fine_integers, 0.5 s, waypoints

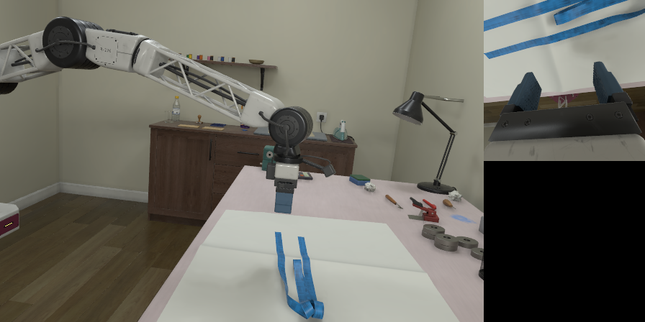R 1141 -206 947, 0 0 -100, 2 -100 1, 80. Camera 1158 -1222 1245, -12 97 -20, 99 14 8
114058,-20645,94691,31364,352,22,8018

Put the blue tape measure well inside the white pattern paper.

106412,-19330,99714,31401,355,-47,9400
